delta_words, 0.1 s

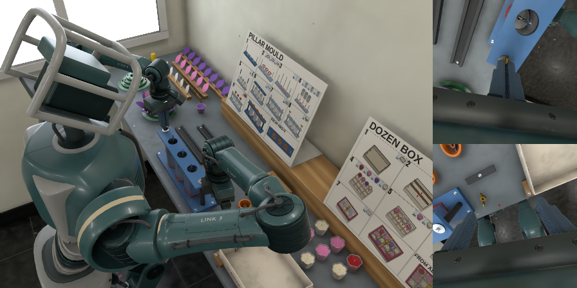R -2 845 698, 0 100 -1, 30 -1 -96, 91. L -189 844 1063, 1 100 0, -74 1 -68, 3. Base. Camera 992, -1 66 75, 100 1 0

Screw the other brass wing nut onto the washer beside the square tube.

R left 20 down 42 away 21 tipaway 1 ccw 6 tipleft 1 L down 2 close 3 B500500500
